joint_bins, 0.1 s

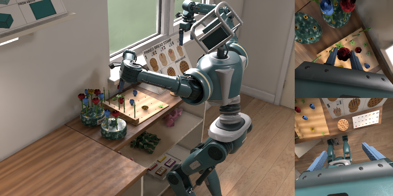R joints 134 43 -90 108 -49 107 -109, 331 -160 390, 0 0 -100, 0 -100 0, 110. L joints 114 42 -114 99 -88 81 -83, 513 236 180, 20 16 -97, 67 -74 1, 38. Torso joints 358. Base. Camera -733 1637 1229, 52 -69 -51, -80 -61 1

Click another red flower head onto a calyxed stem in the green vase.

128 128 128 128 128 128 128 255 130 132 128 130 128 129 123 66 128 128 128 128
